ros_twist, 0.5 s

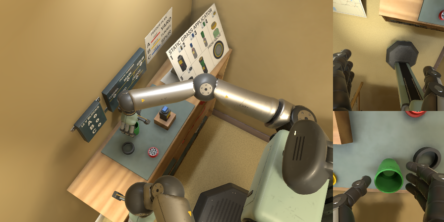R 687 -83 85, 0 -1 -100, -3 100 -1, 64, tips 0 -42 145, 23 40 147, 0 40 147, -23 40 147. L 409 262 346, 0 0 -100, 0 -100 0, 126, tips 0 76 145, 23 -74 147, 0 -74 147, -23 -74 147. Base. Camera 300 349 1234, 21 -43 -88, -90 -44 0

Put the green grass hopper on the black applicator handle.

right_twist: {linear: {x: 0.000, y: 0.000, z: -0.014}, angular: {x: 0.00, y: 0.00, z: 0.00}}
right_gripper: {position: 0.065}
right_thumb: {thumb_x: 0.000, thumb_y: 0.000, thumb_z: 0.000}
right_index: {index_x: 0.000, index_y: 0.000, index_z: 0.000}
right_middle: {middle_x: 0.000, middle_y: 0.000, middle_z: 0.000}
right_ring: {ring_x: 0.000, ring_y: 0.000, ring_z: 0.000}
left_twist: {linear: {x: 0.000, y: 0.000, z: 0.000}, angular: {x: 0.00, y: 0.00, z: 0.00}}
left_gripper: {position: 0.126}
left_thumb: {thumb_x: 0.000, thumb_y: 0.000, thumb_z: 0.000}
left_index: {index_x: 0.000, index_y: 0.000, index_z: 0.000}
left_middle: {middle_x: 0.000, middle_y: 0.000, middle_z: 0.000}
left_ring: {ring_x: 0.000, ring_y: 0.000, ring_z: 0.000}
cmd_vel: {linear: {x: 0.000, y: 0.000}, angular: {z: 0.000}}
